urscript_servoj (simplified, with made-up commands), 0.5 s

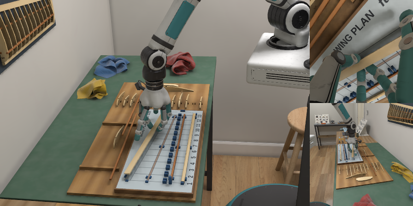R joints -44 40 105 0 34 -139, 441 370 54, 2 1 -100, -100 -5 -2, 18, tips 0 -17 146, 98 -32 141, 10 14 146, -10 14 146, -98 -32 140. Torso joints 717. Base. Camera -86 1622 840, 34 -82 -46, -93 -36 -5
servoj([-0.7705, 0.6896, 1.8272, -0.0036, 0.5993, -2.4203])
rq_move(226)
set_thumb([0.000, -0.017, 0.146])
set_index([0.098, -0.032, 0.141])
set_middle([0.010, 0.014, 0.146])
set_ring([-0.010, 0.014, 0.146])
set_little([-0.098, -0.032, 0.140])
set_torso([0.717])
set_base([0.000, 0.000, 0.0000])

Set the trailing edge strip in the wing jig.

servoj([-0.7719, 0.7077, 1.8153, 0.0017, 0.5995, -2.4327])
rq_move(250)
set_thumb([0.000, -0.013, 0.145])
set_index([0.098, -0.032, 0.140])
set_middle([0.009, 0.011, 0.145])
set_ring([-0.009, 0.011, 0.145])
